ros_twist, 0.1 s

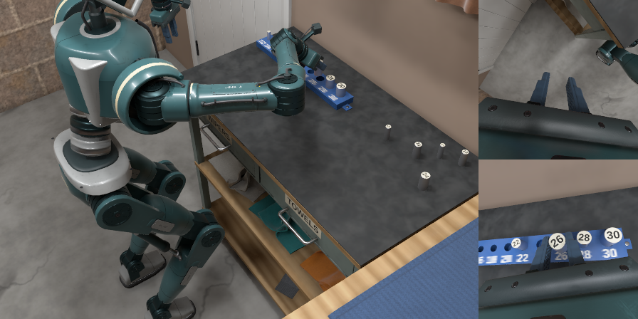R 631 -121 886, 70 9 -71, 12 -99 0, 25. L 350 335 865, 10 0 -100, -86 -51 -8, 30. Base. Camera -279 -1203 1884, 34 62 -71, 84 -54 -6

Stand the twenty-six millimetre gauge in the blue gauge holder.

right_twist: {linear: {x: 0.025, y: 0.010, z: -0.043}, angular: {x: 0.00, y: 0.00, z: 0.03}}
right_gripper: {position: 0.000}
left_twist: {linear: {x: 0.000, y: 0.000, z: 0.000}, angular: {x: 0.00, y: 0.00, z: 0.00}}
left_gripper: {position: 0.030}
cmd_vel: {linear: {x: 0.000, y: 0.000}, angular: {z: 0.00}}
